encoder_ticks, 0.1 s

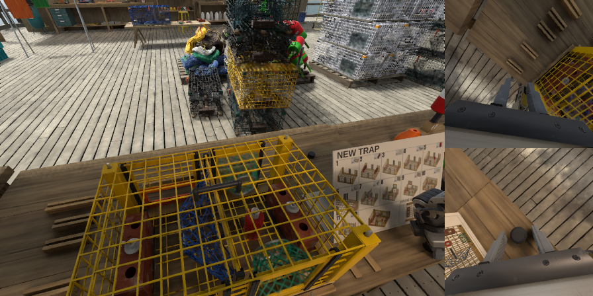R joints 57 69 -123 51 -95 42 120, 230 -707 739, -24 -44 -86, -87 49 0, 52. L joints 95 97 -81 125 -83 101 59, 290 400 1071, 0 0 -100, 50 -87 0, 32. Torso joints 465. Base. Head -13 40. Camera 123 -19 1348, 75 -17 -64, -23 -97 0
2700,2838,646,2633,972,2526,3417,52,3124,3150,1126,3474,1108,3200,2722,32,465,0,0,2048,1898,2504

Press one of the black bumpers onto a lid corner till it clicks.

2698,2840,650,2631,981,2525,3405,12,3124,3150,1126,3474,1108,3200,2722,32,465,0,0,2048,1900,2503
